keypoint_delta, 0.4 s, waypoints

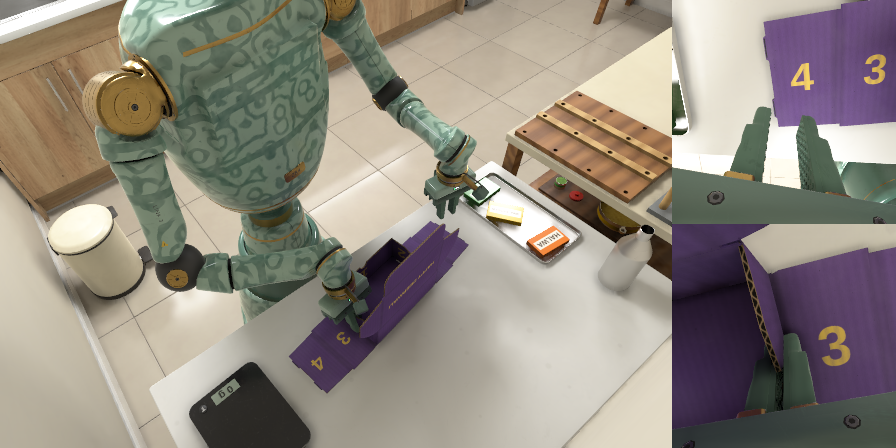R -24 980 506, 22 95 -21, -70 1 -71, 2. L 208 905 769, 2 100 1, -90 2 -44, 23. Base. Camera 1001, -6 77 63, 100 7 0

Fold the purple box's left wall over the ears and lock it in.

R499510498496501496502500503 L534546515515501498488500511 B500500500
